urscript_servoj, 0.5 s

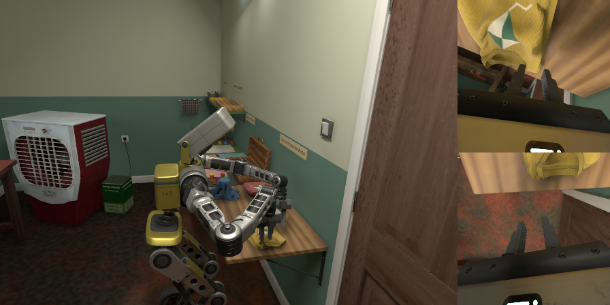R joints 70 77 -62 128 -88 96 -53, 334 -297 875, 3 4 -100, 98 21 4, 29. L joints 78 -1 -79 66 -91 76 -16, 459 -138 828, -9 -40 -91, 98 14 -16, 31. Torso joints 303. Base. Camera -30 -1246 1570, 19 93 -31, 98 -19 3
servoj([1.2141, 1.3523, -1.0779, 2.2373, -1.5368, 1.6827, -0.9179]) # right
rq_move(188) # right
servoj([1.3540, -0.0166, -1.3736, 1.1593, -1.5885, 1.3309, -0.2744]) # left
rq_move(183) # left
set_torso([0.303])
set_base([0.000, 0.000, 0.0000])

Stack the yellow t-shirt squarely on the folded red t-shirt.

servoj([1.2656, 1.0971, -1.2202, 2.4694, -1.8066, 1.8109, -0.5038]) # right
rq_move(181) # right
servoj([1.3367, -0.0529, -1.3841, 1.1130, -1.5970, 1.3101, -0.2787]) # left
set_base([0.000, 0.000, -0.0001])
